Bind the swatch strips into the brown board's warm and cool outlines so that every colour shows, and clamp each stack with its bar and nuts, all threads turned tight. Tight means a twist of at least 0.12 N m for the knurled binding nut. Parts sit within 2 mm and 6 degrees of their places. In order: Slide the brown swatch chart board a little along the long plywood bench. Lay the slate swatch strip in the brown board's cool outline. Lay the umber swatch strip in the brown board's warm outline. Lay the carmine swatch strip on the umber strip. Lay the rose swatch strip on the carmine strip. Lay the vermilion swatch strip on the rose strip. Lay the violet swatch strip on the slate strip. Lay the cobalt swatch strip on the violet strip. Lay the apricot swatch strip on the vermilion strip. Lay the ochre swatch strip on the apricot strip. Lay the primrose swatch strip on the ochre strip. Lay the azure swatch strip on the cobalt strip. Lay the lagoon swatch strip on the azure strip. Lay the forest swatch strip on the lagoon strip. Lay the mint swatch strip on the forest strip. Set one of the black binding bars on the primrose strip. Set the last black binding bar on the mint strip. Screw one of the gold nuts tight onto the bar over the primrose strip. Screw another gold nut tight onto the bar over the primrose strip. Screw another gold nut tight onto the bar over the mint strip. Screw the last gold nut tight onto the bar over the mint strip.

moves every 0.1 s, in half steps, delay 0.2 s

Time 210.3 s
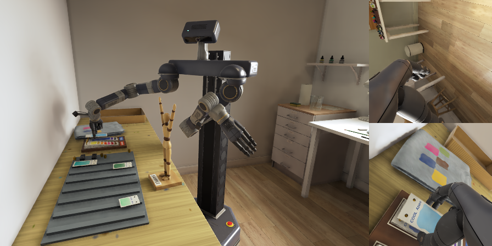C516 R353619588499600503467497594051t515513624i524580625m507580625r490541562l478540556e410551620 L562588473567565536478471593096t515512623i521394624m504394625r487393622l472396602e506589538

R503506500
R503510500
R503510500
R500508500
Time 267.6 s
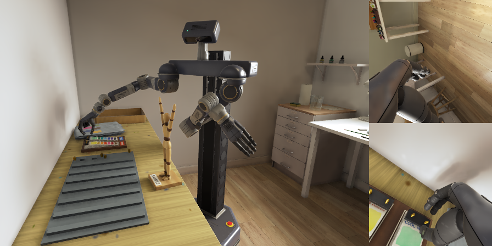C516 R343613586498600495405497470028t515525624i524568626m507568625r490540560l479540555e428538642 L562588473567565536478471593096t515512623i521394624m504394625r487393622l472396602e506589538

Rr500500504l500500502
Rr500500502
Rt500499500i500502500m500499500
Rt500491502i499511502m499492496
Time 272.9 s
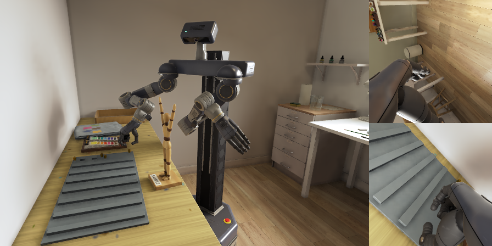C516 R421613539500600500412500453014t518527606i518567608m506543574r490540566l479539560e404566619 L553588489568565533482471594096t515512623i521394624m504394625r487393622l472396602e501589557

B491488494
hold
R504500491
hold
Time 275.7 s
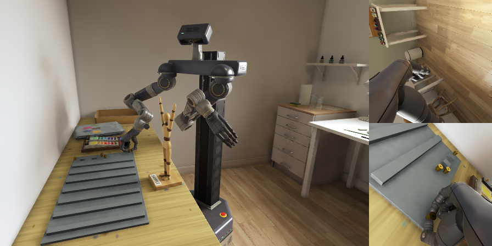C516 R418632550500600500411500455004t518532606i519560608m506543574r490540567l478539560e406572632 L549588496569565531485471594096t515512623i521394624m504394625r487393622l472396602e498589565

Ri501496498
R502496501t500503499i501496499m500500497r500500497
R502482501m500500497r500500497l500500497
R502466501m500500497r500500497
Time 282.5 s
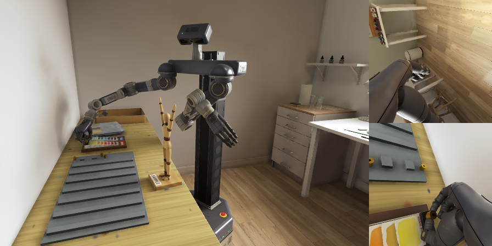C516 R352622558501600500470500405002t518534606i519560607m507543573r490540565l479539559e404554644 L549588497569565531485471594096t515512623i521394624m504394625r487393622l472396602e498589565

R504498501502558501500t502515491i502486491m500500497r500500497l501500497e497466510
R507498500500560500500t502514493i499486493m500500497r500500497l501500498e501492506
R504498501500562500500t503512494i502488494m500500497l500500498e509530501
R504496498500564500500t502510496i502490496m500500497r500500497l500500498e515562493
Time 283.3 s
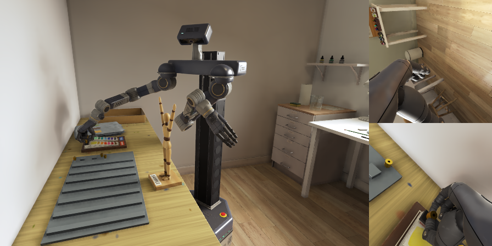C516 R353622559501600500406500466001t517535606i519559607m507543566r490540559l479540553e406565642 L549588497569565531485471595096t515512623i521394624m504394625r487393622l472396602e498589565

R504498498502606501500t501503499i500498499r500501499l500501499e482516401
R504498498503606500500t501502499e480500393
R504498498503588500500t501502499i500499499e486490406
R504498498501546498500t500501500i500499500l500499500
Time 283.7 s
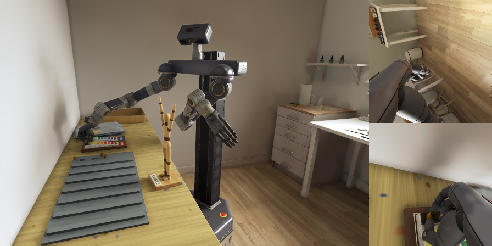C516 R353622559500600499410500543003t517534606i518560607m507544564r490542557l478541552e402569622 L549588497569565531485471594096t515512623i521394624m504394625r487393622l472396602e498589565

R503498500501496498500t500499500i500501500m500499500r500499500
R503498502500444500500t500497501i500502500e502496553
R503500502500408500500t501496501i500503500
R503498502500398500500t501497500e513488595
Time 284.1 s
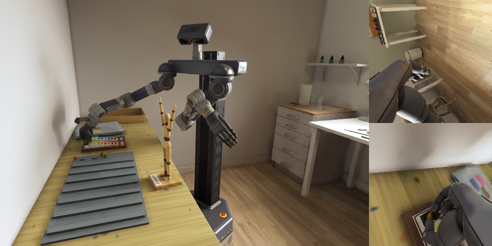C516 R353622558500600500406500535006t517532606i518562608m507543564r490541557l478540552e402567622 L549588496569565531485471594096t515512623i521394624m504394625r487393622l472396602e499589566

R502498501500396500500m500500502r500500502l501500502
R502498501500394500500t500500499m500500506l501498503e516474578
R502500501498400499500r500500505l501499505e506454561
R500498500498416499500m500500506l500499503
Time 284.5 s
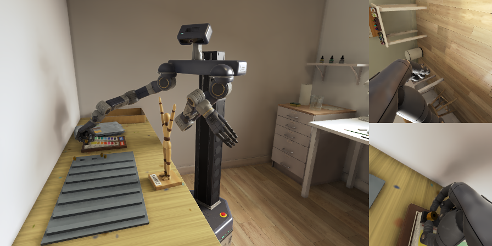C516 R353622558501600501409501458008t517530606i518563608m507543567r490541559l479539554e406564641 L549588497569565531485471594096t515512623i521394624m504394625r487393622l472396602e498589565

R499496502498430499500m500500505l500499503
R499496502498434499500t500504500i500496500m500500505r500500505l500500504
R500496500499434502500t501504499i501496498m500501502r500500503l500501503
R498496499499434502500t500500501i500499500m500501501r500500503
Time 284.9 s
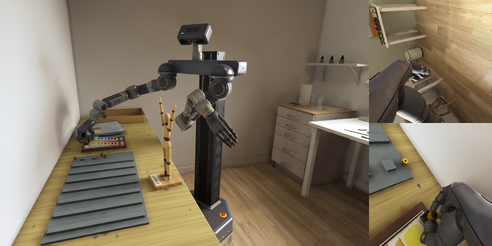C516 R352622559501600501444501417006t517531606i518562608m507543574r491540564l478538559e406557646 L549588496569565531485471594096t515512623i521394624m504394625r487393622l472396602e498589565

R501498498500438500500t500501499i500497498
R504498498498460499500t501508496i502490495m500500498r500500498l501500498
Rt502516491i503484491m500500497
Rt502517491i503484491r500500497l501500497
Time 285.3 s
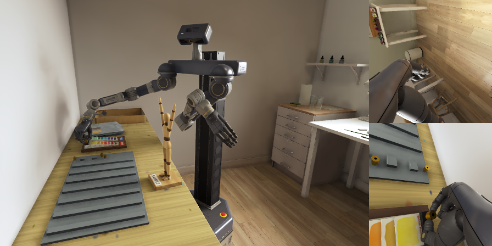C516 R352622558501600500476500403003t518533605i519559607m507544573r490541565l479539559e405561643 L549588496569565531485471594096t515512623i521394624m504394625r487393622l472396602e498589565

Rt502515493i502486493m500500497r499500497
R504496501500506503500t502511495i501489495m500500497l501500498
R503496502502530501500t502509496i501491496m500500497r500500497l500500498
R505498503502558501500t502507497i501492497m500500497l500500498e509500521
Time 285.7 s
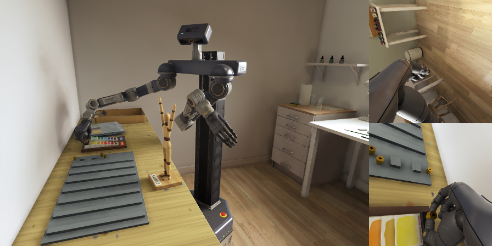C516 R352622558501600500475500403002t517535605i519558607m507544569r490540562l479539556e405561643 L549588497569565531485471594096t515512623i521394624m504394625r487393622l472396602e498589565

R506500502500570500500t502505498i500494497m500500497r500501497l500500498e518526516
R507498500500576500500t502503499i500496498m500500497l500501498e527560497
R506498499502580501500t502502499i500497498m500500497r500501497l500501498e532580476
R504498501500586503500t502500500i500498499m500501499r500501499
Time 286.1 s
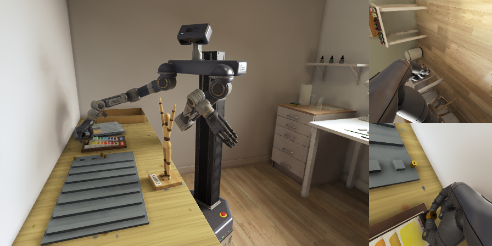C516 R352622559501600500433501426002t517534606i519559608m507544566r490541559l479540554e409567645 L549588497569565531485471594096t515512623i521394624m504394625r487393622l472396602e498589565

R504498501500594503500m500500501r500501500l500501500
R504498501502602501500m500500503r500500502l500500502
R504498498502606501500t501502499i501496499e483516414
R504498498502606501500i501496498m500500501r500500501l501500500
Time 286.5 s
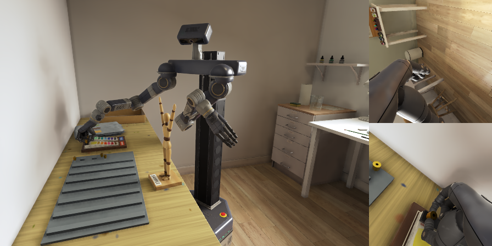C516 R353622559501600500401501486004t518533606i518560608m507544566r490542558l478541553e411578635 L549588496569565531485471594096t515512623i521394624m504394625r487393622l472396602e499589565

R506498499502606501500t501503498m500500499r500501499e474488398
R506498499502586501500t500502499i500498499r500500499l500500499
R504496498503542502500t500500501i500500501m500500501r500499500l499500501
R503496500502490501500t500498500i500502500m500500501r500499501
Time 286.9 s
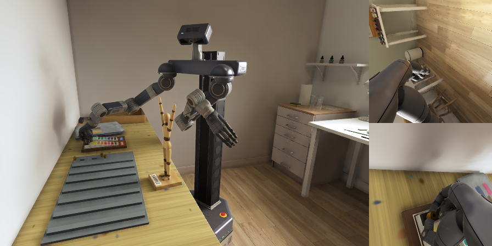C516 R353622558500600499419501559003t518533606i518560608m507544566r490542558l479541553e406577616 L549588496569565531485471594096t515512623i521394624m504394625r487393622l472396602e498589565

R503498502500438500500t500497500i499503500l500500501e506500561
R502500504500408500500t500497500
R502498501500398500500e516496595
R502498501500396500500i500501500m500500501r500500501
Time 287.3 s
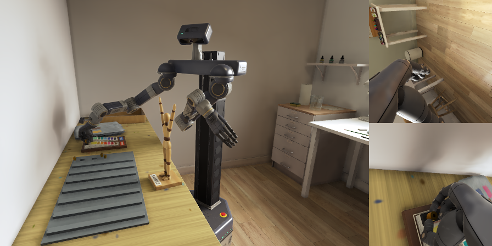C516 R353622559500600500403500524008t518531606i518563608m507544567r490541559l478541554e408577626 L549588497569565531485471594096t515512623i521394624m504394625r487393622l472396602e499589566

R500498500500398500500m500500503r500500502l500500501
R500498500498404499500m500500505l501498503e507472559
R499498502498414499500m500500505r500500502
R499496502497420500500t500501500i500499500m499500504r500499505l501499504
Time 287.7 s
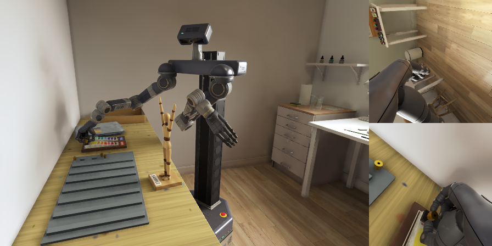C516 R353622558501600501413501450009t518530607i518564608m507544570r490541561l478540555e411573642 L549588497569565531485471594096t515512623i521394624m504394625r487393622l472396602e499589565

R500496500497422500500t500503499i500497499e490476507
R497496500499424502500t501511495i502490495m500500499r500500501l500501500
R498496499500430500500t500503499i501497499m500500501r500500501l500500501e482486477
R503498500500484500500t501510496i502490495m500500498r500500498l500500499
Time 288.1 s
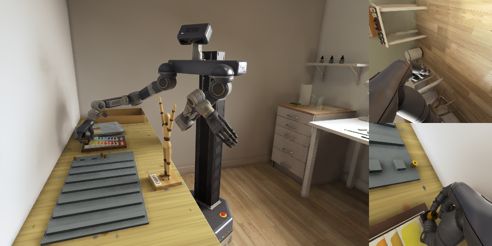C516 R352622559500600501456501410004t518533605i518561607m506544573r490540565l479539559e409568644 L549588497569565531485471594096t515512623i521394624m504394625r487393622l472396602e499589565

R506498499500546500500t501516492i503484491m500500497r500500497l500500497e519526508
R507498500499576502500t502517491l501500497e538564498
R506496499499586502500m500500497r500500497e541578477
R503496500499590502500t502513493i502487493m500500497r499500497l501501498
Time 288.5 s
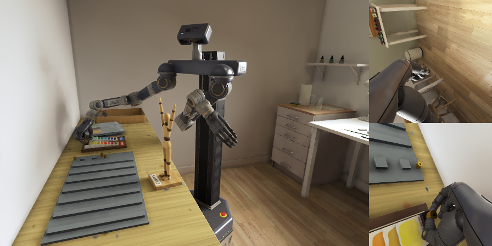C516 R352622559501600501441501419001t517536605i519559606m506544570r491540562l479539556e412574643 L549588497569565531485471594096t515512623i521394624m504394625r487393622l472396602e499589565

R504496498502596501500t502511495i502488495m500500497l500501498
R504496498502602501500t502509496i502490496m500500497r500500497l500500498
R504496498500606503500t502507496i502491496m500500497r500501497l500500498
R504496498502608501500t502506497i501493497m500500497l500501498e478500411
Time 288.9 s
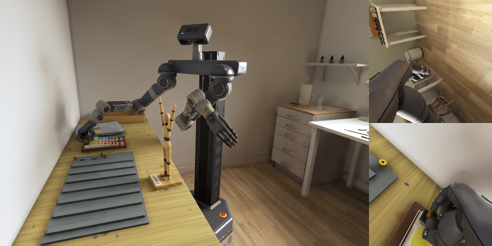C516 R353622559501600500402501478001t517536606i519559607m506544567r490540559l479540554e415584634 L549588497569565531485471594096t515512623i521394624m504394625r487393622l472396602e498589565

R502498497502606501500t501504498i500495498l500501498
R502496497502598501500t501503499i500497499
R504496498502560501500t500502499i500499499m500500501l500499500
R503498500502512501500t501500500i501501500r500500501l500499501e493490485
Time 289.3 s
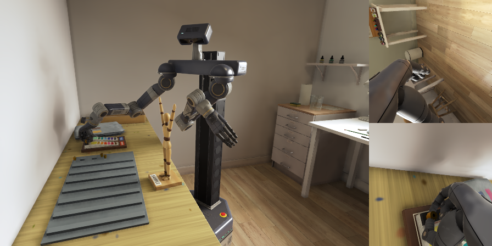C516 R353622559501600499415501553002t517534606i518559608m506544564r490541557l478541552e411583614 L549588496569565531485471594096t515512623i521394624m504394625r487393622l472396602e499589565

R502498501502458501500t501498500i501502499
R502498501500418500500t500497502i500503500
R502498501500400500500t500497501e520510590
R502498501500396500500t500499499
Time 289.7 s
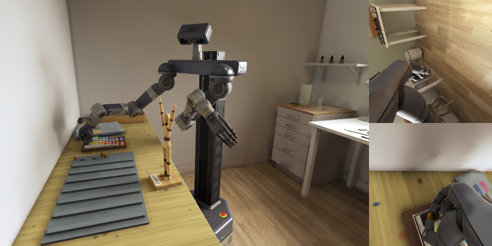C516 R353622558500600500405500531005t517533606i519562607m506544565r490541558l478540553e412584621 L549588496569565531485471594096t515512623i521394624m504394625r487393622l472396602e499589566

R502498501500396500500t501499499m500500503r500500502l501500502e515490579
R502498501500396500500m500500506
R499496502498402499500m500500506r500499506l501499505
R499498502498410499500i499499500m500500507
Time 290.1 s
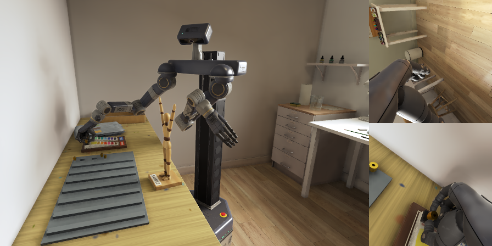C516 R353622559500600501415501447008t518531606i518563608m506544569r490541560l479540555e416582638 L549588497569565531485471594096t515512623i521394624m504394625r487393622l472396602e499589565

R500498500498414499500t500503499i500498499m500500504r500499505l500499504
R500498500498414499500t501511496i502490496m500500501r500500501l500500501e471464496
R498496499497424500500t500503499i501497499m500500501r500500501l500500501
R500496500499456502500t501510496i502490495m500500498r500501499l500501499
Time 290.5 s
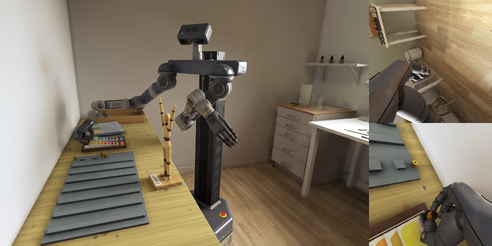C516 R352622559501600501465501407003t518534605i519561607m506544573r490540565l479539559e412575641 L549588496569565531485471594096t515512623i521394624m504394625r487393622l472396602e498589565

Rt502516492i503485491m500500497r500500497l501500497
R503496500500498500500t502517491
Ri503484491m500500497r500500497l501501497
Rt501514492i503485492m500500497r500500497l501501498
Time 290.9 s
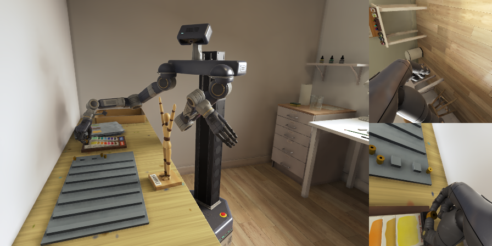C516 R352622559500600500477500403001t519536605i518560607m506544571r490540562l479539556e410574639 L549588496569565531485471594096t515512623i521394624m504394625r487393622l472396602e498589565

Rt500511494i502488494m500500497l500501498
R503496500500514500500t500509495i500490495m500500497r500500497l500500498
R504498501500548500500t500508496i500492496m500500497l500500498e528538502
R502496501502576501500t501506497i501494497m500500497r500501497l500501498e540554499
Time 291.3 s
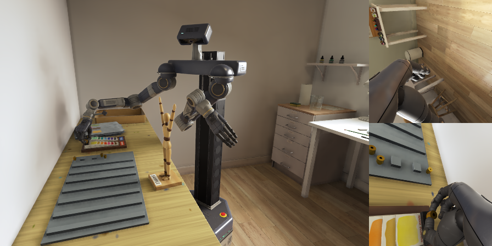C516 R352622558501600500473500404001t517535605i518559607m506544567r491540560l479540554e410574640 L549588497569565531485471594096t515512623i521394624m504394625r487393622l472396602e498589565

R502496501502588501500t501505498i501495498m500500497
R503498500499592502500t502504498i501496498m500501498l500501499
R504498501499596502500t501503498i500497498m500501498r499501499l500501499
R504498501500600500500t501503499i500498499
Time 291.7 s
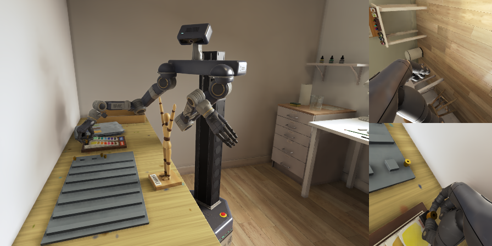C516 R352622559500600500422500438002t517535606i518560607m506544564r491541557l479541552e418584638 L549588497569565531485471594096t515512623i521394624m504394625r487393622l472396602e498589565

R503498500503604500500t501502499m500501500r499502500e485508431
R503498500502606501500t501503499m500500501l500500501
R503496500502606501500i501496498e472488409
R504498498502606501500l501500500
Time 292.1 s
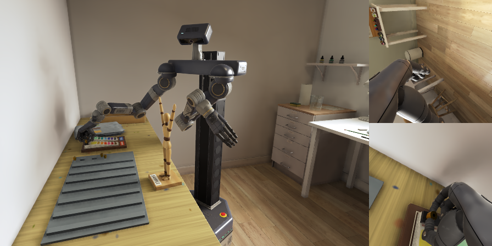C516 R353622559500600499401500510004t517534606i518560608m506545563r490543557l478542551e416587625 L549588496569565531485471594096t515512623i521394624m504394625r487393622l472396602e499589565

R504496498502578501500t500502499i500498499m500500499l500500499
Rt501500500i500501500
R502496501501478498500t500498500i499502500e499498519
R502498501501430498500t501496501i500503500
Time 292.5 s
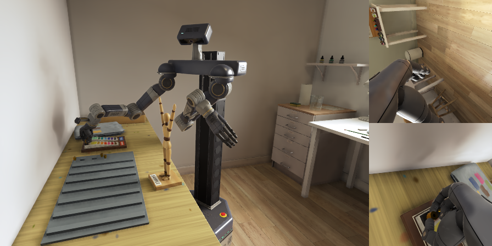C516 R353622558499600500420500560004t517534606i518560608m506545563r490543557l478542551e412585610 L549588496569565531485471594096t515512623i521394624m504394625r487393622l472396602e498589565

R502500504501404498500t500497501e520514585
R503500502500396500500t500498500
R502500501500394500500m500499505r500498503l501498503e519500580
R503500500500394500500m500498507r500499504l501498505
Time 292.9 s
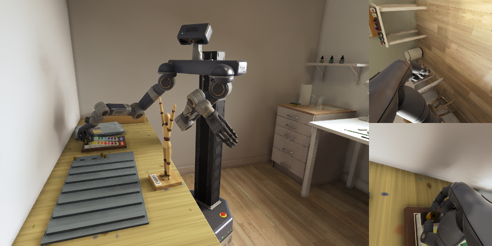C516 R353622559500600500400500501009t517530607i518563608m506545563r490543557l478542551e416587626 L549588497569565531485471594096t515512623i521394624m504394625r487393622l472396602e499589566

R500498500498400499500m500498508r500498506l501499504
R500498500498406499500m500500506r500500504l500500502
R499498502498408499500t500503500i500499499m500501505r500499505l501499505
R500498500498408499500t501508497i501492496m500501501r500499502l501499503
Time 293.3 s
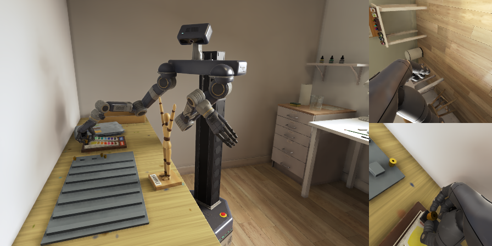C516 R353622558500600501427501432008t517530606i518563608m506543571r490541562l478540555e417583638 L549588497569565531485471594096t515512623i521394624m504394625r487393622l472396602e499589565

R500496500497422500500t500504500i500496500m500500502r500499503l501499503
R501496498497486500500t501507497i501493497m500500499r500500499l500501500e500506490
R504496501500554500500t502514493i503487493m500500497r500500497l500501498
R504498501500586500500t502518489i504484489m500500497l501500497
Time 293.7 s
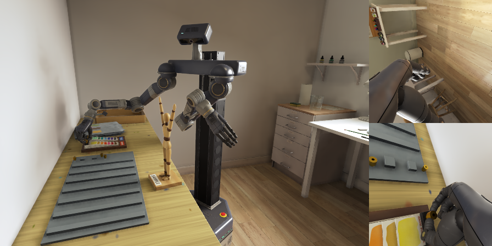C516 R352622558500600500463500407003t518534606i518560607m506543573r490540565l479539559e414580637 L549588496569565531485471594096t515512623i521394624m504394625r487393622l472396602e499589565

R504498501500592500500t502515491i503485491m500500497r500500497l501501497
R506496499502594501500t501514492i501486492m500500497r500500497
R504496498502600501500t501512494i503487494m500500497l500500498
R504496498499604502500t500510494i502489494m500500497r500500497l500500498
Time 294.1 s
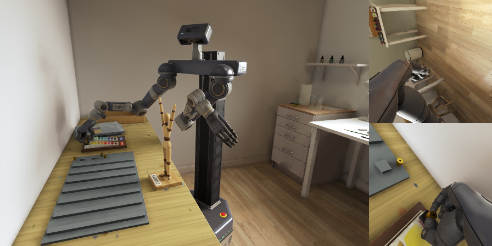C516 R352622559501600500414501450001t519535606i518560607m507543569r490540561l479540555e419587635 L549588497569565531485471594096t515512623i521394624m504394625r487393622l472396602e499589565

R504496498500606500500t500509495i501490495m500500497l500500498e481500423
R503498495502608501500t500508496i499492496m500500497r500501497l500501498
R502496497502608501500t500506497i501493497m500500497l500501498
R504496498502586501500t501504498i501496498m500500499r500500499l500500499e476476419
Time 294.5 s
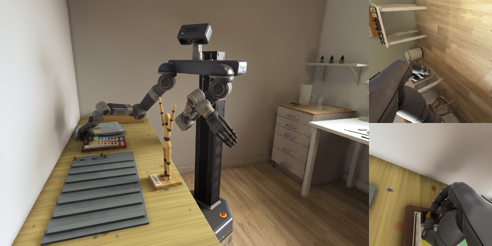C516 R353622559501600500403501526002t518534606i518560607m507543566r490540558l478540553e416588620 L549588497569565531485471594096t515512623i521394624m504394625r487393622l472396602e499589565

Rt501501500i500499500m500500502r500499501l500499501
R501496498500490500500t501499500i500501500
R500498500500440500500t501497501i500503500
R502498501500408500500e521518581
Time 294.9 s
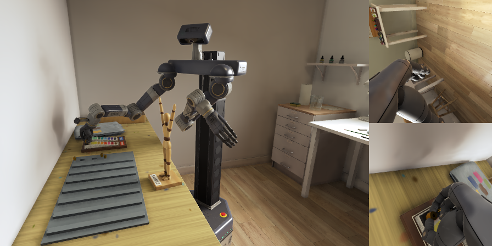C516 R353622558500600499413500550004t518533606i518561608m507543566r490540558l478540553e414586611 L549588496569565531485471594096t515512623i521394624m504394625r487393622l472396602e499589566

R503498502500396500500
R502498501500396500500t500499499m500500502r500500502l501500502
R500500500500396500500i500501500m500500505r500500503l500500503e510492569
R500498500500396500500m500500506r500500503
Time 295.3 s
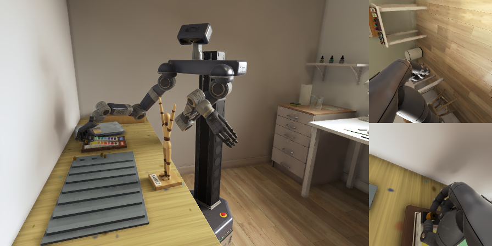C516 R353622558501600500401501485007t518531607i518563608m507543567r490540559l478540554e419589628 L549588497569565531485471594096t515512623i521394624m504394625r487393622l472396602e499589565

R499498502500402500500m500500505l500500503
R499498502498406499500t500503500i500498500m500500503r500500505l501499504
R499498502498408499500t500507498i501493497m500500501r500500503l501500502
R500496500497412500500t499503500i500496500m500500501r500500503l501500502
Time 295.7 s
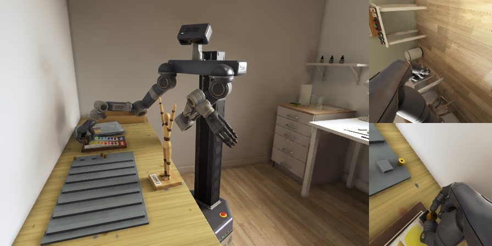C516 R352622559500600501438501422007t518531606i518563608m507543573r490540563l478539558e417584638 L549588497569565531485471594096t515512623i521394624m504394625r487393622l472396602e499589565

R501494498497442500500t500507497i501493496m500500499r500501500l500500499
Rt501513493i502487493m500500497r500500497l500500497
Rt502517490i503485490l501500497
R503496500500500500500t502516492i503485492m500500497r500500497
